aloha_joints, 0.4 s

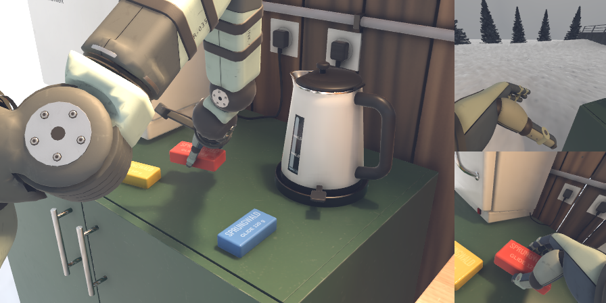R joints 141 32 -19 123 -24 30 -7, 496 -321 63, 30 39 -87, 88 -47 9, 45, tips 12 9 104, 18 67 105, 3 67 105, -10 68 102. L joints 143 8 -53 117 -56 25 34, 525 408 207, 60 -47 -64, -65 -76 -4, 81, tips 13 10 103, 18 -89 104, 3 -89 105, -11 -90 102. Torso joints 717. Camera -379 -349 521, 89 -3 -46, -4 -100 -2
[2.488, 0.138, -0.921, 2.038, -0.976, 0.442, 0.595, 1.00, 0.013, 0.010, 0.103, 0.018, -0.089, 0.104, 0.003, -0.089, 0.105, -0.011, -0.090, 0.102, 2.462, 0.566, -0.333, 2.154, -0.412, 0.516, -0.130, 0.56, 0.012, 0.009, 0.104, 0.018, 0.067, 0.105, 0.003, 0.067, 0.105, -0.010, 0.068, 0.102, 0.717]

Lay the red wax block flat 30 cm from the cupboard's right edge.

[2.487, 0.138, -0.920, 2.038, -0.975, 0.443, 0.596, 1.00, 0.013, 0.010, 0.103, 0.018, -0.089, 0.104, 0.003, -0.089, 0.105, -0.011, -0.090, 0.102, 2.484, 0.718, -0.479, 2.318, -0.662, 0.447, -0.623, 0.38, 0.013, 0.025, 0.102, 0.018, 0.058, 0.104, 0.003, 0.062, 0.104, -0.011, 0.066, 0.102, 0.717]
